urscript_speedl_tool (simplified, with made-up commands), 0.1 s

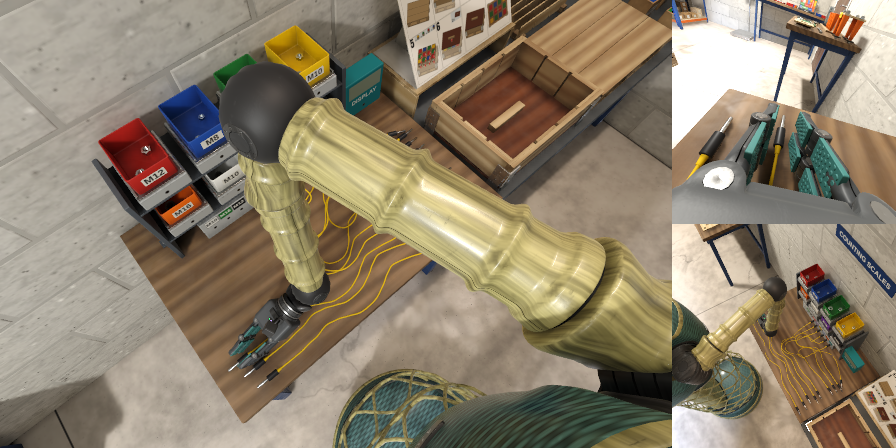R -227 946 89, -68 44 -59, -65 1 76, 25. Camera 984, -2 92 40, 100 2 0

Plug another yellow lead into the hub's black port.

speedl(in_tool([-0.019, 0.001, 0.011, 0.00, 0.00, 0.00]), a=5)
rq_move(196)
